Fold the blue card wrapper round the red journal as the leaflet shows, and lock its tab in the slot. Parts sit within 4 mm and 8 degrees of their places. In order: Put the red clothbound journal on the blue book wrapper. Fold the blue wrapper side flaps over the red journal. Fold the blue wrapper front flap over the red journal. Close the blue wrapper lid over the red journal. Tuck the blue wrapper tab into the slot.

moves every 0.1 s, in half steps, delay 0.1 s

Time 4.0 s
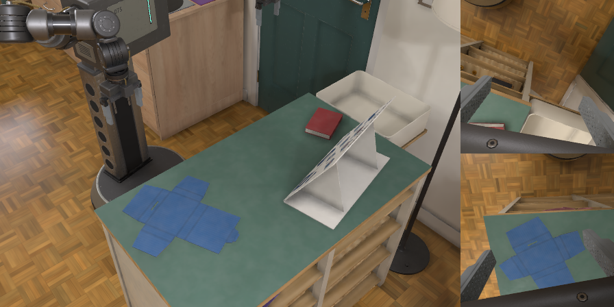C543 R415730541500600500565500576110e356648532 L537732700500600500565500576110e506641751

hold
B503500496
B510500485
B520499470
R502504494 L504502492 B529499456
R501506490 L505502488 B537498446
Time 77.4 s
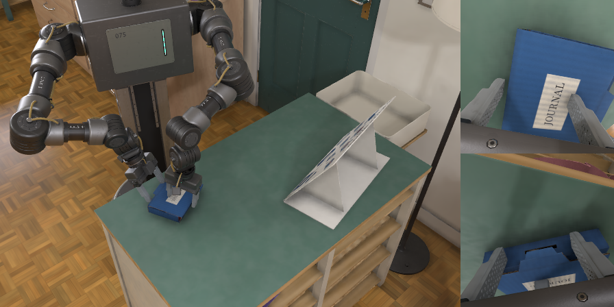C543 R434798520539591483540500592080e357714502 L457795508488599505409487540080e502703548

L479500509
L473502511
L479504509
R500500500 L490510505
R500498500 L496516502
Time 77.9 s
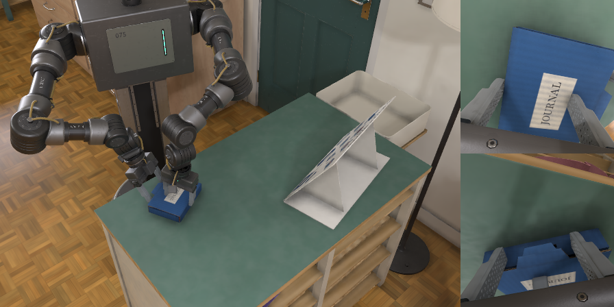C543 R435798520539591483540500592080e357714502 L454795509489599505409488540080e501703548

R494490504 L498516502
R488482505
R486478505504500506500
R486478499507500514500
R485486483507500518500
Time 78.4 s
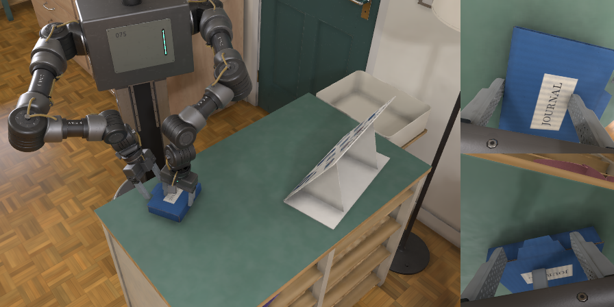C543 R433795521537591484540500592080e357711501 L454795510488599505409488540080e500704548

R480494463507500518500
R477502453507500514500
R477504453505500510500
R486504469
hold
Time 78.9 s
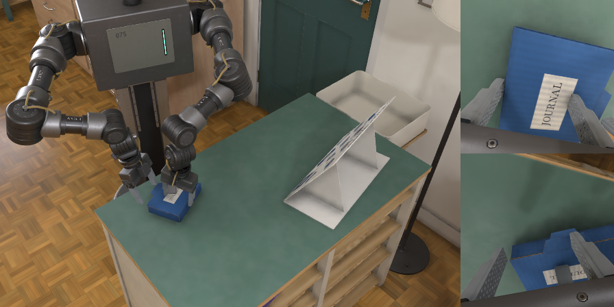C543 R428793513524596490540500592080e357705500 L454795510488599505409487540080e501704548

hold
hold
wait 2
R498500500
hold
R500500500
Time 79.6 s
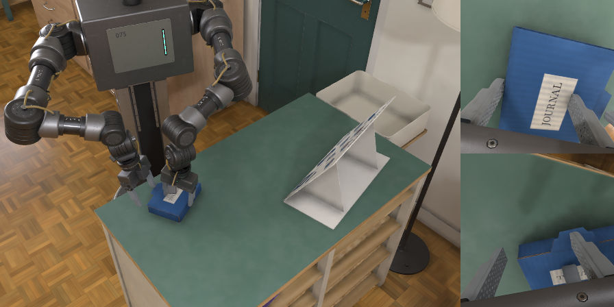C543 R427793512524597490540500592080e356705500 L454795510488599505409487540080e500704548

hold
hold
R500510500 L500512500
R498520500 L502512500
R500522498
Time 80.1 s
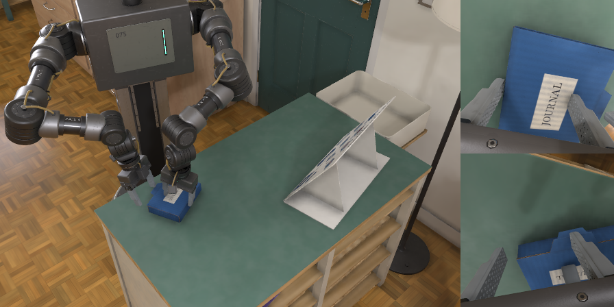C543 R427794512524597490540500592080e356705500 L454795510488599505409487540080e500704548

R502520496
R504518496
R504518496
R506518496
R508516494 L502510500
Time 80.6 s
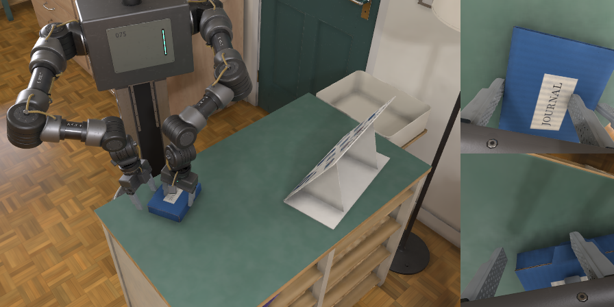C543 R427798512524597490540499592080e357709501 L454795510488599505409487540080e501704548

L502506500
R504498498e504492498 L502502500
R502492498e504486498 L500498500
R502488498 L500492500
R504488498
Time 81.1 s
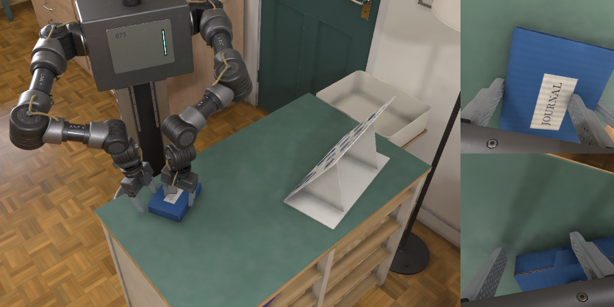C543 R428800511523597490540500592080e358709501 L454795510488599505409487540080e501704548

hold
hold
hold
R504498498 L498502502
R506500498
